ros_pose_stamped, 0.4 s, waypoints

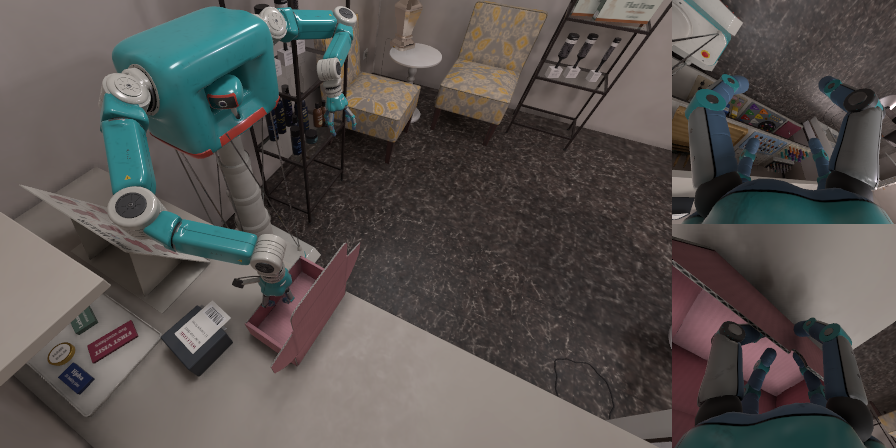R 528 -374 903, -4 -1 -100, 0 100 -1, 36, tips 0 -25 123, 24 0 123, 0 24 123, -22 0 123. L 320 301 979, 26 0 -97, -1 100 0, 96, tips 0 54 123, 55 0 123, 0 -55 123, -55 0 123. Base. Camera 853 -612 1696, -32 53 -79, 85 53 1
right_pose: {position: {x: 0.5275, y: -0.3743, z: 0.9032}, orientation: {x: -0.001, y: -1.000, z: 0.004, w: 0.020}}
right_gripper: {position: 0.0358}
right_thumb: {thumb_x: 0.0000, thumb_y: -0.0249, thumb_z: 0.1231}
right_index: {index_x: 0.0235, index_y: 0.0000, index_z: 0.1234}
right_middle: {middle_x: 0.0000, middle_y: 0.0243, middle_z: 0.1228}
right_ring: {ring_x: -0.0220, ring_y: 0.0000, ring_z: 0.1229}
left_pose: {position: {x: 0.3195, y: 0.3010, z: 0.9789}, orientation: {x: -0.006, y: 0.992, z: 0.000, w: 0.130}}
left_gripper: {position: 0.0959}
left_thumb: {thumb_x: 0.0000, thumb_y: 0.0545, thumb_z: 0.1231}
left_index: {index_x: 0.0551, index_y: 0.0000, index_z: 0.1228}
left_middle: {middle_x: 0.0000, middle_y: -0.0549, middle_z: 0.1231}
left_ring: {ring_x: -0.0546, ring_y: 0.0000, ring_z: 0.1229}
base: {forward: 0.0000, left: 0.0000, turn_left: 0.000}

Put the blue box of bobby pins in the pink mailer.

right_pose: {position: {x: 0.5291, y: -0.3744, z: 0.9186}, orientation: {x: -0.002, y: -1.000, z: 0.006, w: 0.017}}
right_gripper: {position: 0.0335}
right_thumb: {thumb_x: 0.0000, thumb_y: -0.0234, thumb_z: 0.1234}
right_index: {index_x: 0.0236, index_y: 0.0000, index_z: 0.1236}
right_middle: {middle_x: 0.0000, middle_y: 0.0237, middle_z: 0.1234}
right_ring: {ring_x: -0.0233, ring_y: 0.0000, ring_z: 0.1230}
left_pose: {position: {x: 0.3185, y: 0.3008, z: 0.9794}, orientation: {x: -0.004, y: 0.991, z: 0.001, w: 0.130}}
left_gripper: {position: 0.0962}
left_thumb: {thumb_x: 0.0000, thumb_y: 0.0539, thumb_z: 0.1234}
left_index: {index_x: 0.0557, index_y: 0.0000, index_z: 0.1228}
left_middle: {middle_x: 0.0000, middle_y: -0.0545, middle_z: 0.1231}
left_ring: {ring_x: -0.0545, ring_y: 0.0000, ring_z: 0.1225}
base: {forward: 0.0001, left: 0.0000, turn_left: 0.000}
